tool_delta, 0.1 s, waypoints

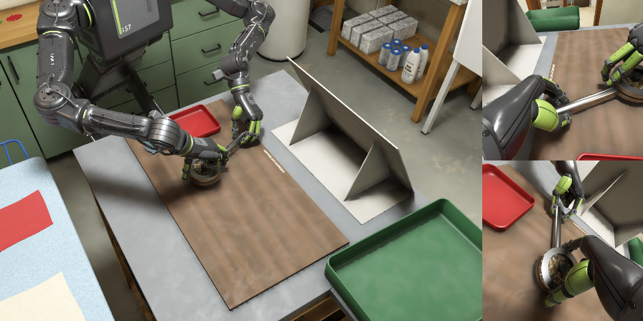R -109 954 855, -1 100 -1, 84 2 54, 96, tips 16 -11 123, 24 104 125, 6 107 125, -10 42 61, -22 40 54. L -9 971 991, -31 87 -40, -79 0 61, 16, tips 15 -32 124, 23 -62 125, 6 -64 125, -10 -43 56, -22 -42 51. Base. Camera 1001, 0 73 68, 100 0 0

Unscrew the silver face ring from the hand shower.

R501502499499500526500t499499500i500502500m500499500r500499504l501500504 L499500500500500500486t502471488i499513496m500517492r500500500l500500500 B500500500
